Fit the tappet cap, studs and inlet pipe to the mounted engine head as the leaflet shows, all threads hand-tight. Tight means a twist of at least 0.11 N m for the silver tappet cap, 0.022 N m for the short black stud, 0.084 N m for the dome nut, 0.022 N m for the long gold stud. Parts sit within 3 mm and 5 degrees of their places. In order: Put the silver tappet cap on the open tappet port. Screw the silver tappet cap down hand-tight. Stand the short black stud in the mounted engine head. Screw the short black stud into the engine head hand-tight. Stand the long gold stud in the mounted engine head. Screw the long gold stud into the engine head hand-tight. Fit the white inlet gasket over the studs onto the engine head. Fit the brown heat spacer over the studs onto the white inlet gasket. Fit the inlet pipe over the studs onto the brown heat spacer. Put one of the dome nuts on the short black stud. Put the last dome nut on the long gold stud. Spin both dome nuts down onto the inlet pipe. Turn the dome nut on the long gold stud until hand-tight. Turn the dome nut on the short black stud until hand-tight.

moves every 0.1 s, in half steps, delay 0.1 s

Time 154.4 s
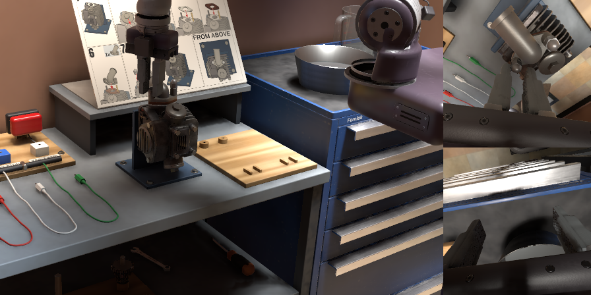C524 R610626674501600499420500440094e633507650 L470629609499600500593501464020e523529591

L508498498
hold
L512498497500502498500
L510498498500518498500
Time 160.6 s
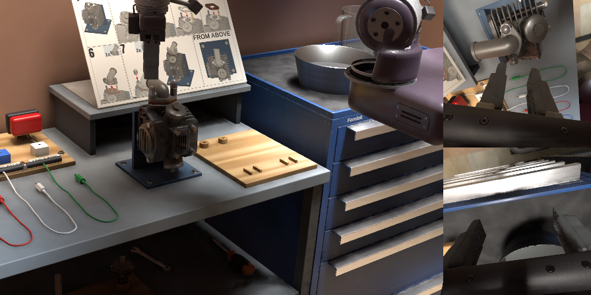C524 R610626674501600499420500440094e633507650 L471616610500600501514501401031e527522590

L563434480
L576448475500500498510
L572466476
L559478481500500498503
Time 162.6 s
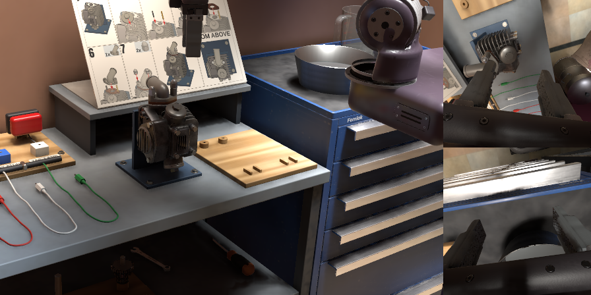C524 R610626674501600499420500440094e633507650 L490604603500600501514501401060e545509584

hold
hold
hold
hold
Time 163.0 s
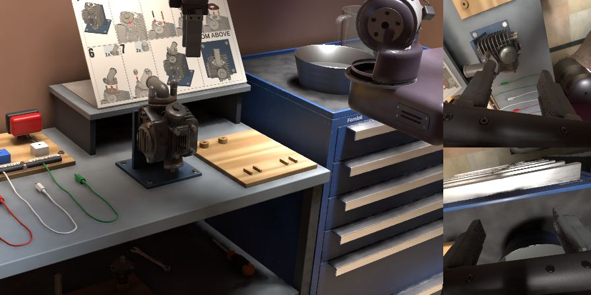C524 R610626674501600499420500440094e633507650 L490604603500600501514501401060e545509584

done
